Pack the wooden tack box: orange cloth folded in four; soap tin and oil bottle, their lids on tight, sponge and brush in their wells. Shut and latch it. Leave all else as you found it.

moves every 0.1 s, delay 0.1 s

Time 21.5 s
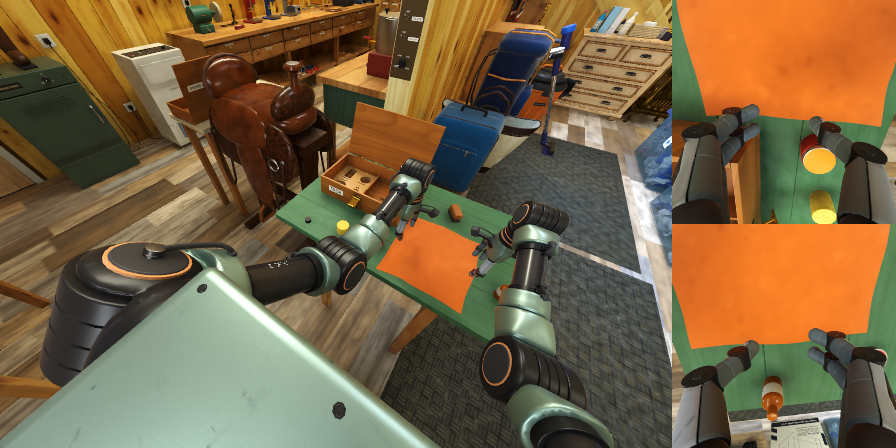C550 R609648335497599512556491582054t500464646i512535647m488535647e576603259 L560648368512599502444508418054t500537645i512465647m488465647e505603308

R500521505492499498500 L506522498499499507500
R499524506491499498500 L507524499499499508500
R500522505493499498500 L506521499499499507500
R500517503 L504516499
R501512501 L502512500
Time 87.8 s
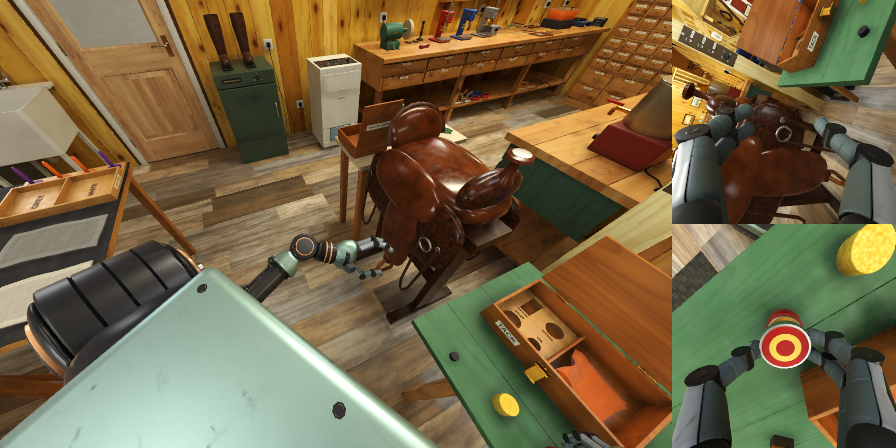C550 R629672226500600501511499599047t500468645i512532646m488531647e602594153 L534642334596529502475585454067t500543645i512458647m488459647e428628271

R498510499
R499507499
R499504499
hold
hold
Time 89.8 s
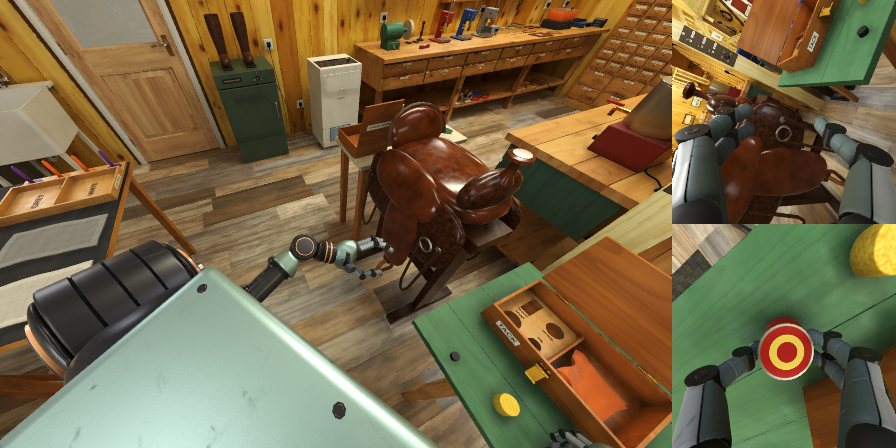C550 R629679226501600501511499599043t500470644i512530646m488530645e597602155 L534642334596529502475585454067t500543645i512458647m488459647e428628271

R500477500t500507499i500494499m500496500
R499472500t500508498m500495499
R498475499t500509498i500492499m500494499
R498482499t500511497i500490498m500492498
R499489500t500512497m500491498
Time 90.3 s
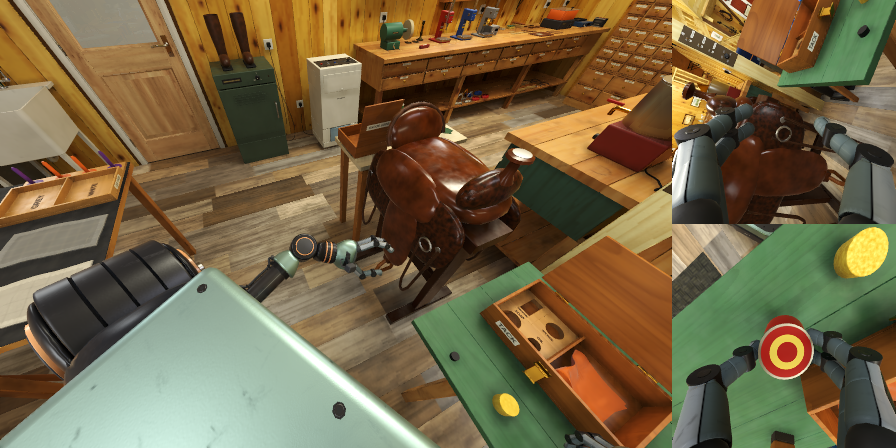C550 R629667226500600501511499599043t500470645i512531647m488530646e606589153 L534642334596529502475585454067t500543645i512458647m488459647e428628271

Rt500513497i500489498m500491498
hold
Rt500514496i500488497m500490498
Rt500515496i500487497m500489498
Rt500516496m500488498
R499501500t500517495i500486497m500488497
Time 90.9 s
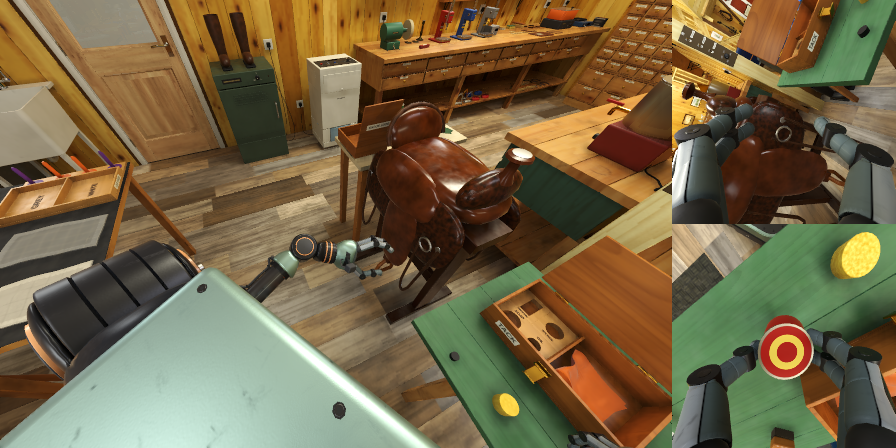C550 R629666226500600501511499599043t500470645i512530647m488529646e608585152 L534642334596529502475585454067t500543645i512458647m488459647e428628271

R500509500t500518495m500487497
R500518499i500485497m500486497
R499523499t500519494i500484496
R498524500t500520494m500485496
R498518500
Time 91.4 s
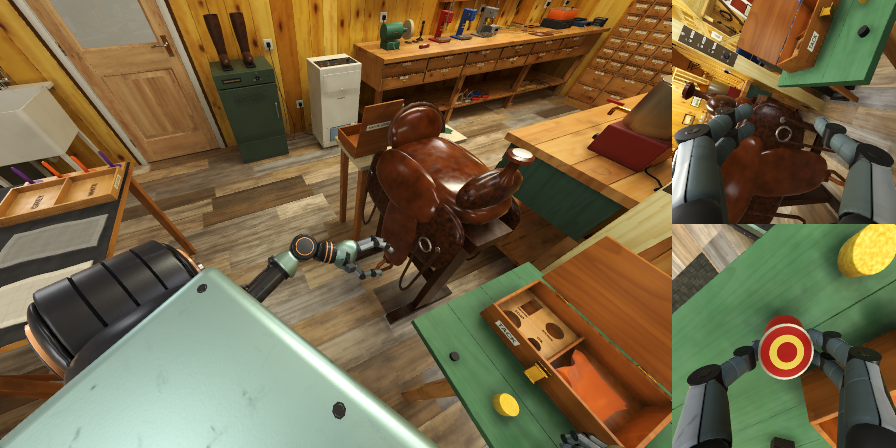C550 R629673226500600501511499599042t500471645i512530647m488529646e601595154 L534642334596529502475585454067t500543645i512458647m488459647e428628271

R499510500t500519494
R499503499m500486496
Ri500485496
hold
hold
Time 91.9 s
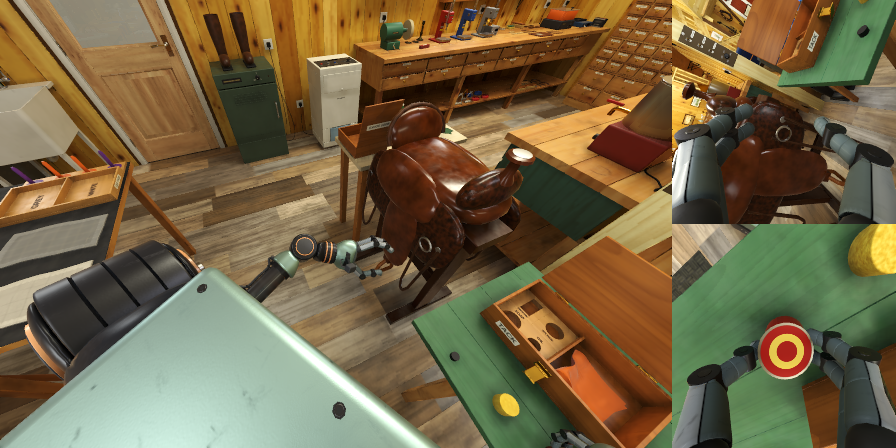C550 R629678226500600501511499599042t500471645i512530647m488529646e597602155 L534642334596529502475585454067t500543645i512458647m488459647e428628271

Rt500510498i500492499m500493499
Rt500499500i500499500m500500501
Rt500498500i500501500m500501500
Rt500497500i500502500m500502500
Rt500497500i500503500m500504500
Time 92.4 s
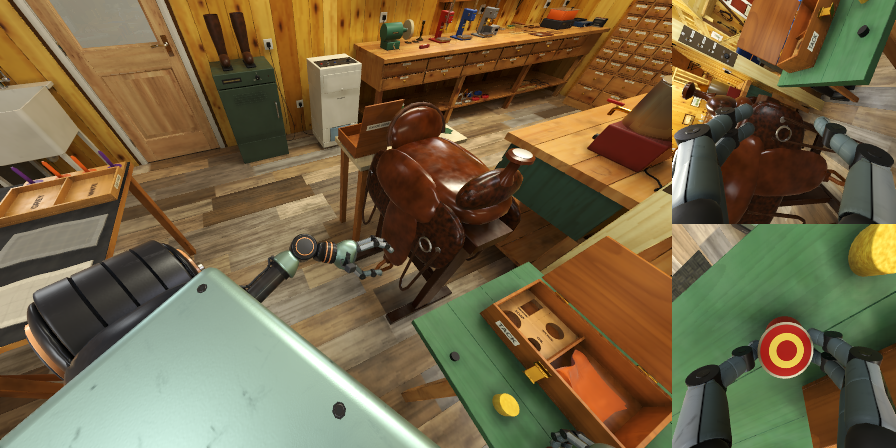C550 R629679226500600501511499599046t500469645i512532647m488531646e597602155 L534642334596529502475585454067t500543645i512458647m488459647e428628271

Rt500492500i500508499m500508500
Rt500489500i500509499m500512500
Rt500492500i500506499m500507500
Ri500503500
hold
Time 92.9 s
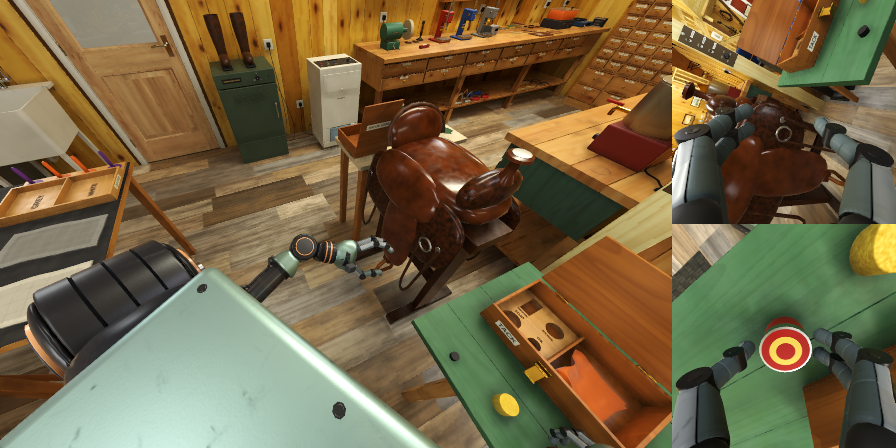C550 R629679226500600501511499599066t500458645i512541646m488541646e597602155 L534642334596529502475585454067t500543645i512458647m488459647e428628271

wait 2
R500490500t500509500i500491500m500491500
R501483500t500512500i500488500m500488500
R501484499t500512500i500488500m500488500
R500490499t500512500i500488500m500488500
R499495500t500511500i500488500m500489500
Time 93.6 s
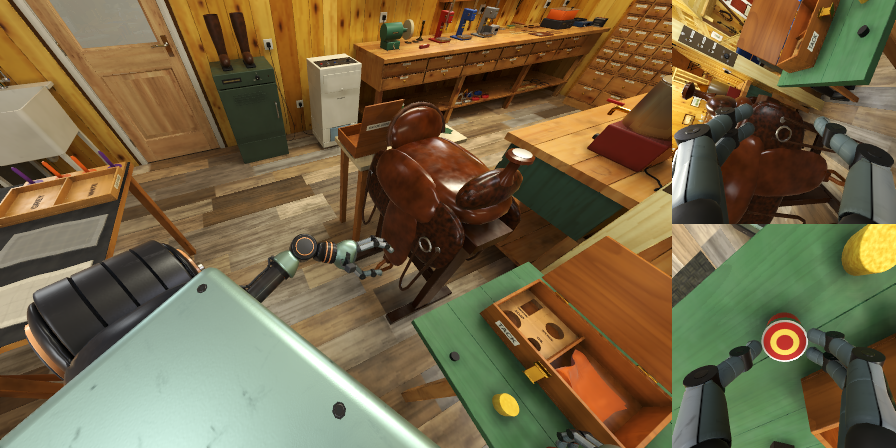C550 R629674226500600501511499599050t500466645i512533647m488533646e601596154 L534642334596529502475585454067t500543645i512458647m488459647e428628271

Rt500508498i500493499m500494499
Rt500502500i500498500m500498500
Rt500506499i500496499m500496499
Rt500516494i500487496m500487496
Rt500502500i500498500m500499500
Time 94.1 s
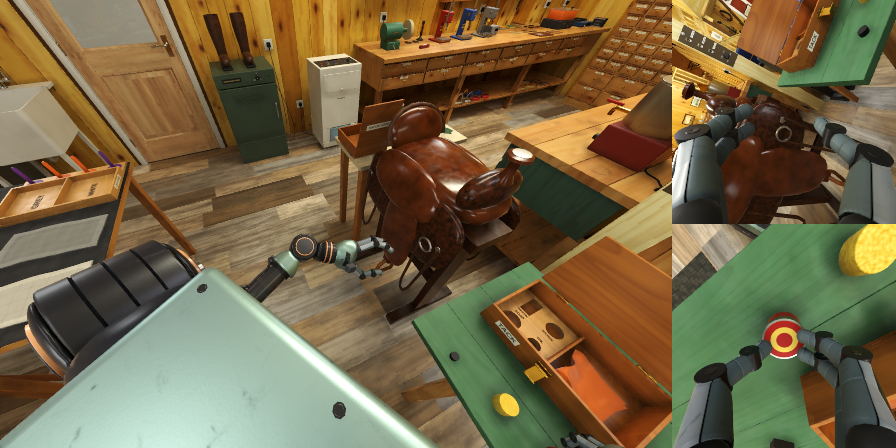C550 R629673226500600501511499599026t500478645i512522646m488522646e602595154 L534642334596529502475585454067t500543645i512458647m488459647e428628271

Rt500509497i500491498m500492498
Rt500491504i500505503m500505503
hold
Rt500492503i500506502m500505502
R499501499
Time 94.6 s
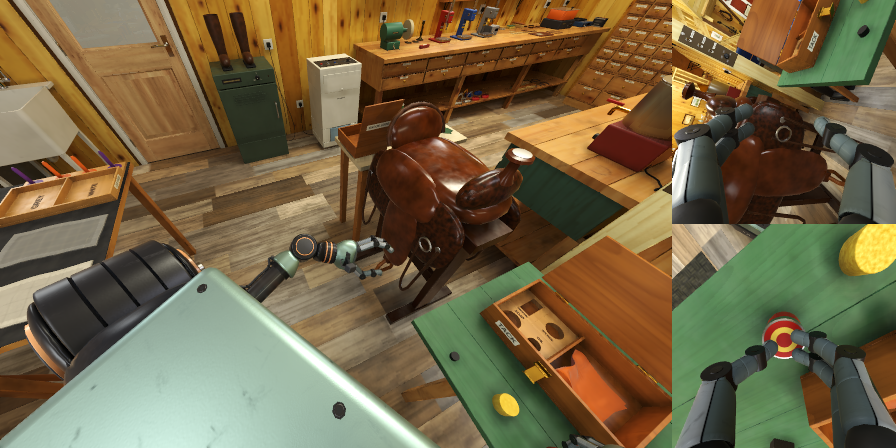C550 R629673226500600501511499599014t500485644i512515646m488516645e602595154 L534642334596529502475585454067t500543645i512458647m488459647e428628271

R499503499
R499504500
R499504500
hold
hold
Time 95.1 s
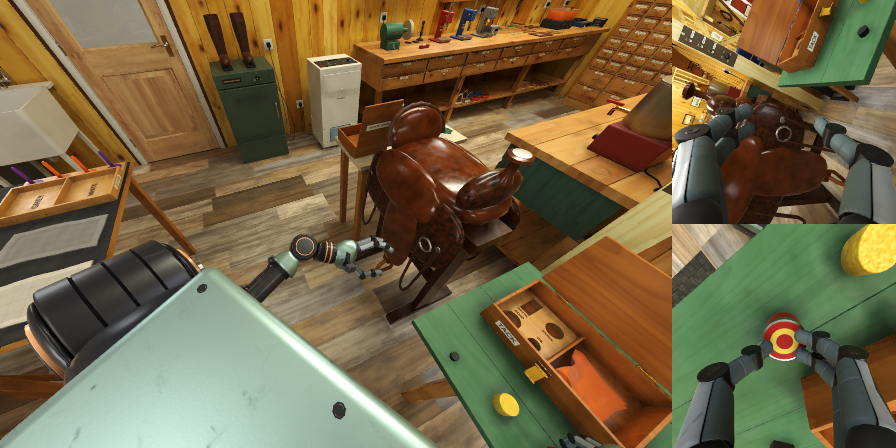C550 R629674227500600501511499599023t500479645i512519647m488519647e600597154 L534642334596529502475585454067t500543645i512458647m488459647e428628271

hold
R500507500
R501511500i500501500
R502514500
R502517500m500502501
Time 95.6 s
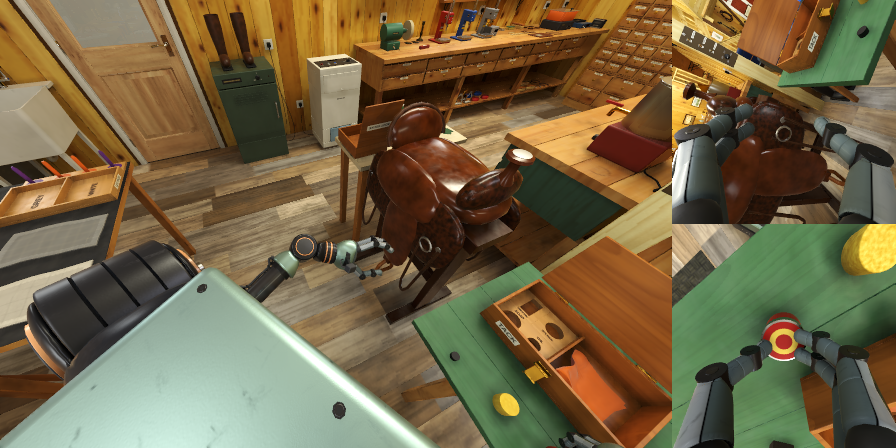C550 R630675227500600501511499599023t500478645i512519646m488519646e600599155 L535642334596529502475585454067t500543645i512458647m488459647e429628271

R502518500t500502500i500499500m500499500
Rt500508498i500496499m500496499
Rt500514496i500491498m500491498
Rt500522493i500486496m500486496
R502516498t500528489i500482494m500482494
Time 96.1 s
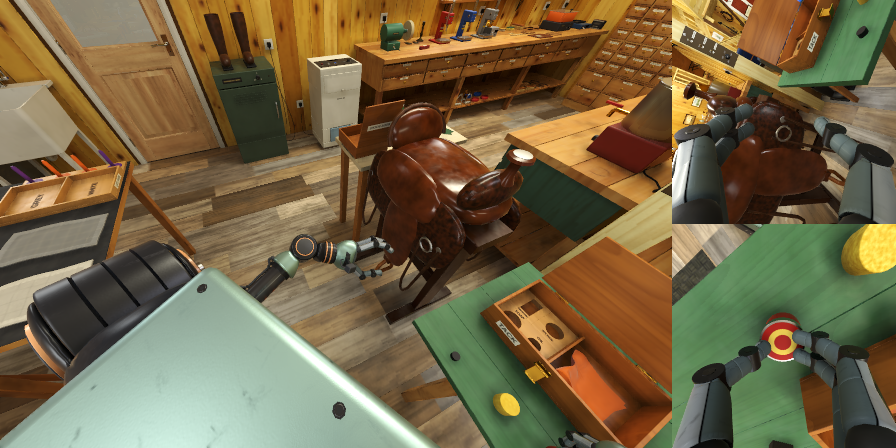C550 R631675227500600499510501599020t500478644i512515644m488516644e600601157 L535642334596529502476585454067t500543645i512458647m488459647e430628271

R503510501t500524491i500488496
R502502501t500510497i500498499m500497499
R502494498t500497503i500506504m500505504
R500491498t500483508i500516507m500516507
R499492498t500483507i500515505m500515505
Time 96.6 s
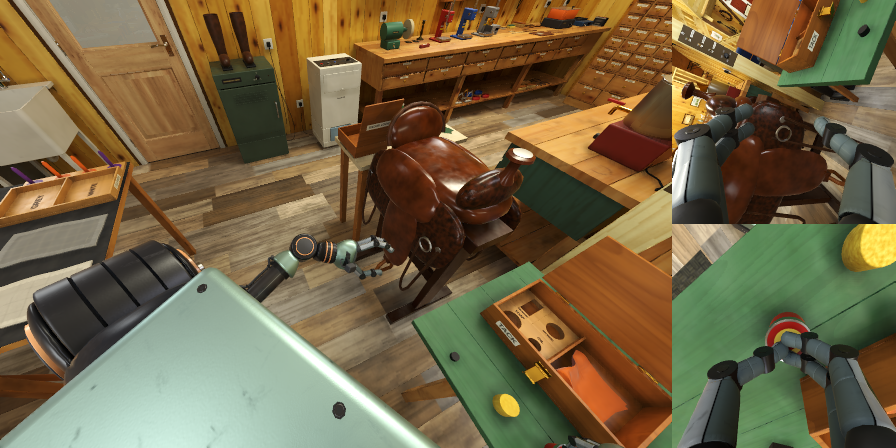C550 R630675227500600501511499599000t500496639i512505641m488505641e599599155 L534642334596529502475585453067t500543645i512458647m488459647e427628271

Ri500511503
Rm500505501
hold
R499499500t500494500i500506500m500506500
R497497499t500486500i500514500m500514500
R495497499t500479500i500522500m500521500
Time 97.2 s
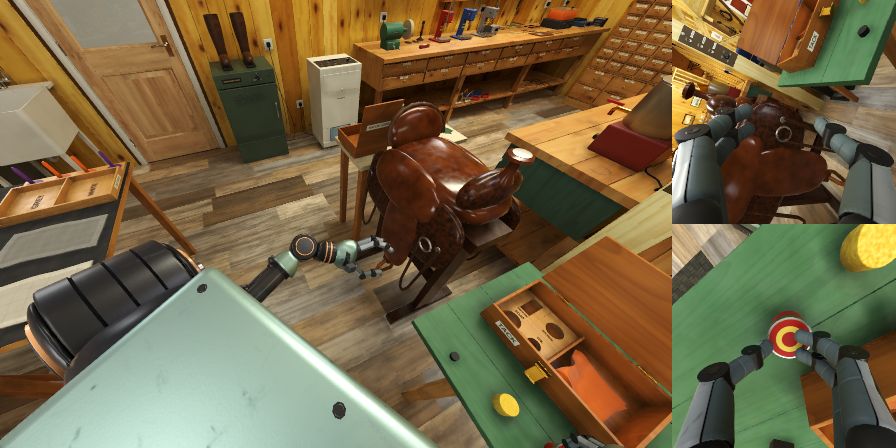C550 R630674226500600501511499599025t500478646i512520646m488521647e601596154 L534642334596529502475585454067t500543645i512458647m488459647e428628271

R496498499t500481500i500520500m500520500
Rm500513500
hold
hold
Rt500499500
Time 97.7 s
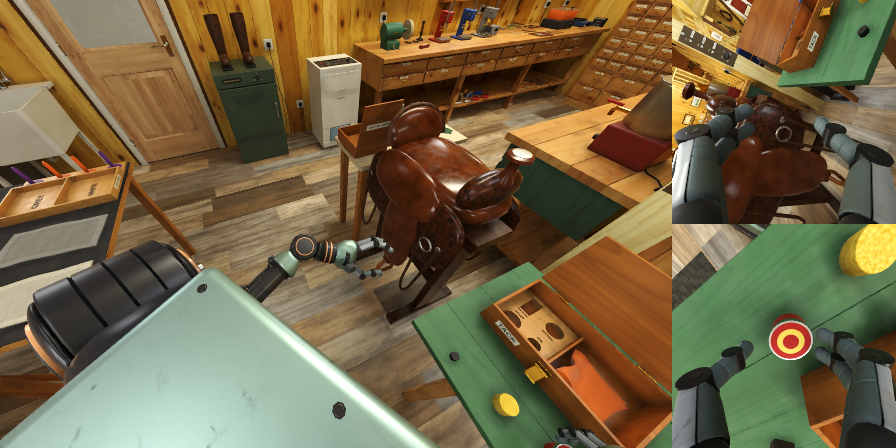C550 R629673226500600501511499599071t500456646i512544646m488543647e601595154 L534642334596529502475585454067t500543645i512458647m488459647e428628271

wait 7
R499500500
R499503500
R499506499
R499507499
R499507500
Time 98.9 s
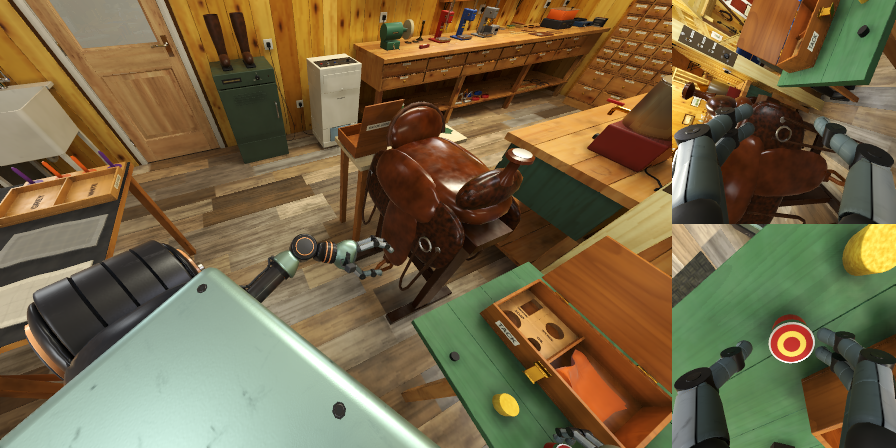C550 R629675226500600501511499599071t500455646i512544646m488544647e600597154 L534642334596529502475585454067t500543645i512458647m488459647e428628271

R499506500
R499504500
hold
hold
hold
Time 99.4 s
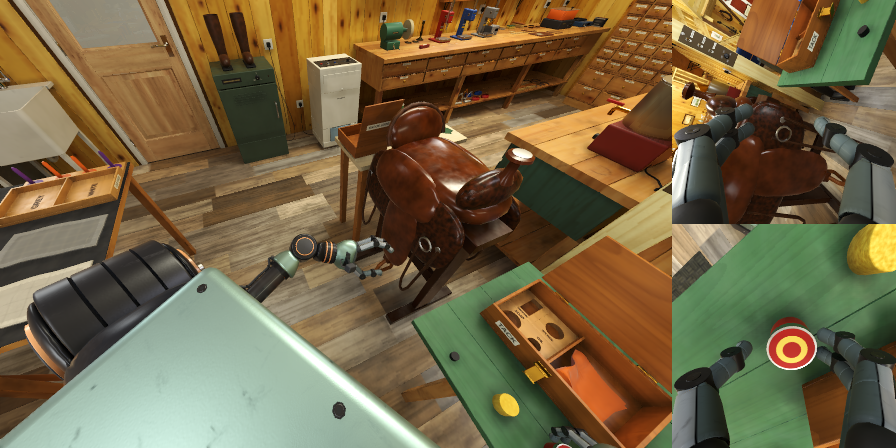C550 R629678226500600501511499599071t500455646i512544646m488544647e598601155 L534642334596529502475585454067t500543645i512458647m488459647e428628271

hold
R501499503t500506500i500494500m500494500
R503499507t500512500i500488500m500488500
Rt500512500i500488500m500488500
R500499502t500511500i500488500m500488500
Rt500507498i500495499m500495499
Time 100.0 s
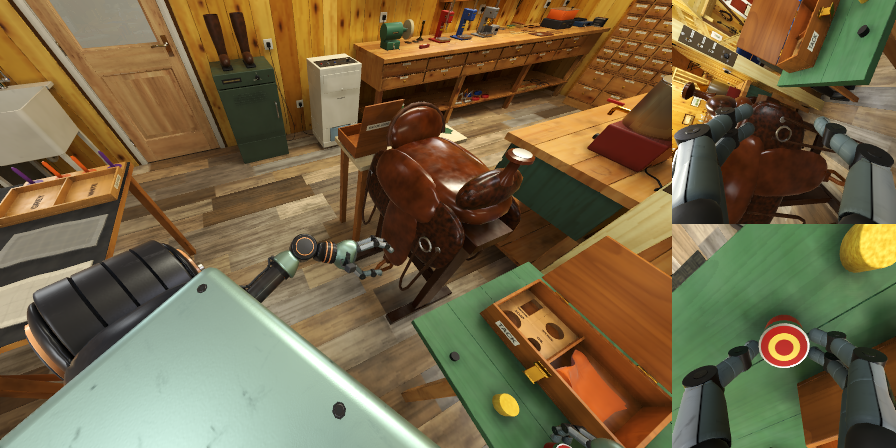C550 R630678228500600501511499599051t500466646i512534647m488533647e597603157 L534642334596529502475585454067t500543645i512458647m488459647e428628271

Rt500518495i500488497m500488497
Rt500529489i500479494m500480494
Rt500530488i500476493m500478493
Rt500532488i500473492m500475492
hold
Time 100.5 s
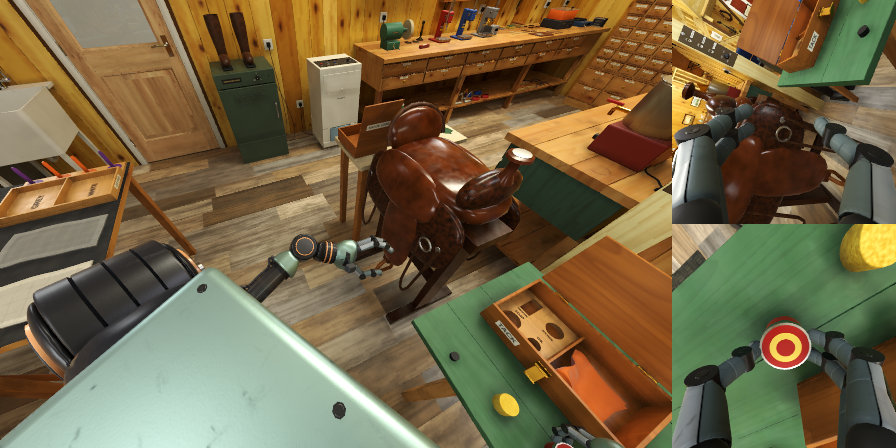C550 R630678228500600501511499599045t500469644i512533646m488531646e597604157 L534642334596529502475585454067t500543645i512458647m488459647e428628271

Rt500530489
Rm500475493
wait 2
R499491499
R499483499
R499477499
R499474500
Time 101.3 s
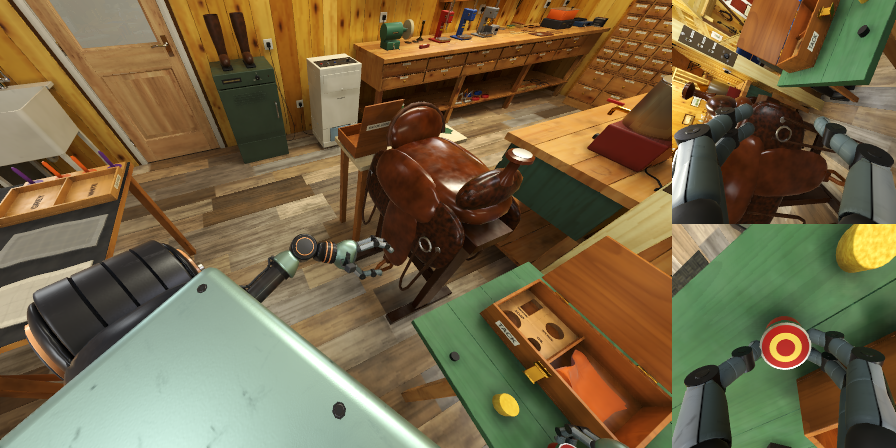C550 R630674228500600501511499599045t500469644i512532646m488531646e599600156 L534642334596529502475585454067t500543645i512458647m488459647e428628271

R499476500
R498481500
R498489500
R499495500
hold
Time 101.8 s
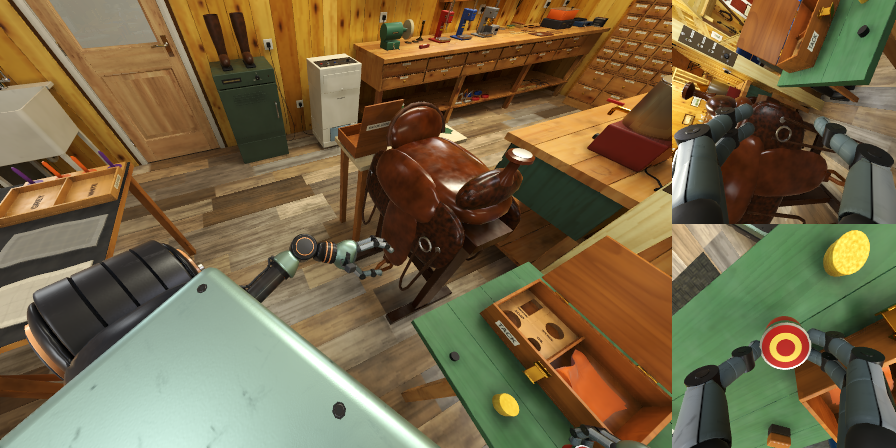C550 R630664229500600501511499599045t500469644i512532646m488531646e608588154 L534642334596529502475585454067t500543645i512458647m488459647e428628271

hold
hold
R503493508502503499500
R508487518504507498500
R513480529506512496500 L499499500
R517475538509517496500
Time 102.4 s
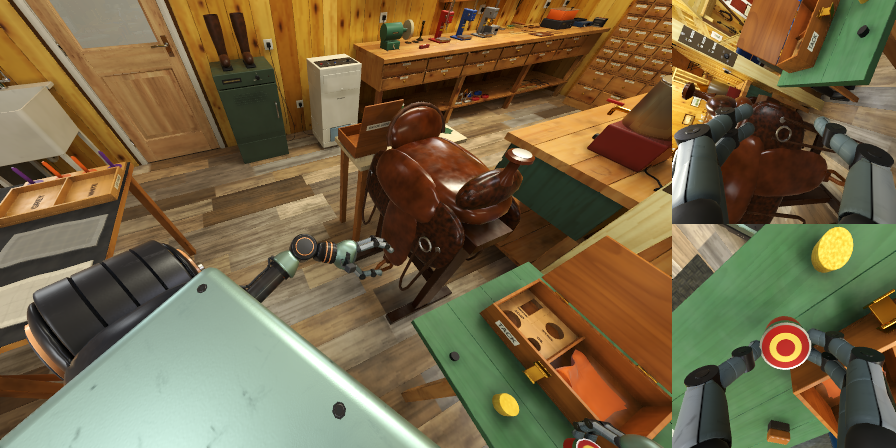C550 R632662233501600504516496599045t500469644i512532646m488531646e608589156 L534642334596529502475585454067t500543645i512458647m488459647e428628271

R521472545511525497500
R523474547511531498500
R522480547510537501500
R519486549509543505500
R512496548507544509500
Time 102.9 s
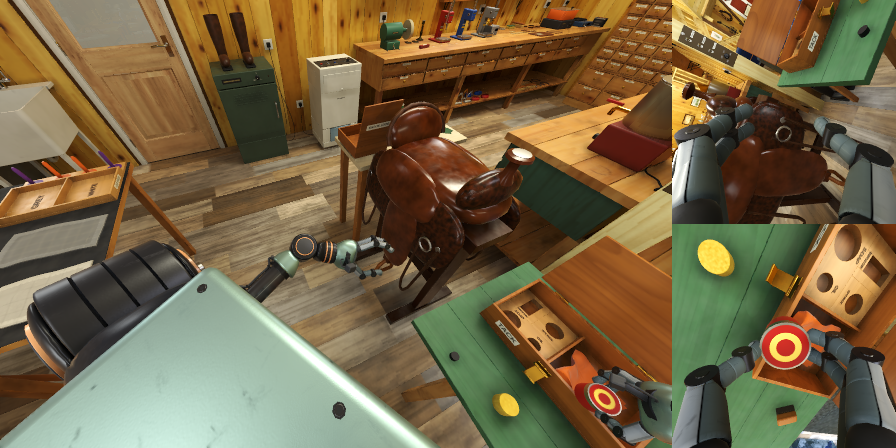C550 R642650254510598518555480581045t500469644i512532646m488531646e605607175 L534642334596529502475585454067t500543645i512458647m488459647e428628271

R505505547504544511500
R495511549500544512500
R486514552496542512500
R479511550492535509500
R476507547490529506500
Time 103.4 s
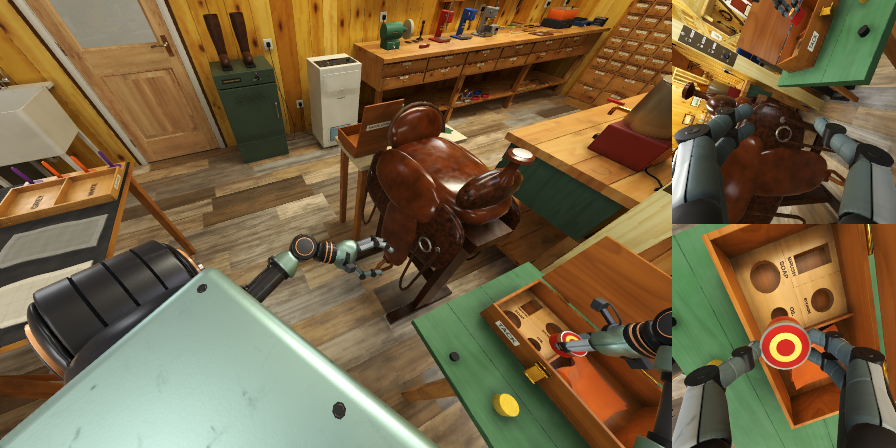C550 R645652281506598516599492512045t500469644i512532646m488531646e596618214 L534642334596529502475585454067t500543645i512458647m488459647e427628271

R479502536491520502500
R485498523494511500500
R493498509497505500500
hold
R500499498
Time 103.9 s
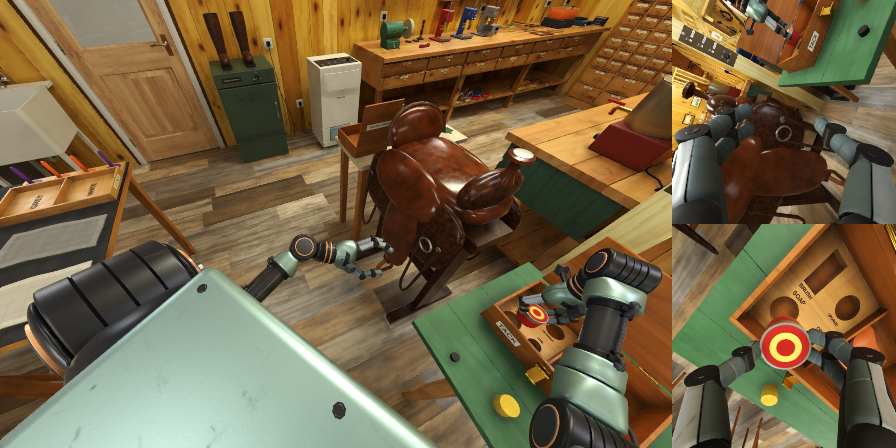C550 R636654300501600500596499473045t500469644i512532646m488531646e588613237 L534642333596529502475585453067t500543645i512458647m488459647e428627270

hold
hold
hold
hold
hold
